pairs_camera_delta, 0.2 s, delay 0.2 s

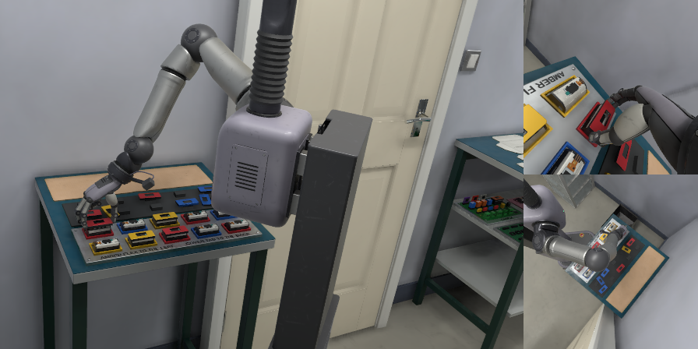R -394 113 1389, -13 90 41, -86 10 -50, 55, tips 13 5 105, 20 72 105, 6 73 105, -9 36 47. Base. Camera 1626, 13 -90 -41

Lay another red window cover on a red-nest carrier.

position x=-2 y=+4 z=+2 rotation rx=+0.7 ry=-1.7 rz=-1.0 grip=-15 thumb thumb_x=+1 thumb_y=+13 thumb_z=+0 index index_x=+0 index_y=-6 index_z=+0 middle middle_x=+0 middle_y=-6 middle_z=-1 ring ring_x=+0 ring_y=+0 ring_z=+0 | base forward=+0 left=+0 turn_left=+0.0
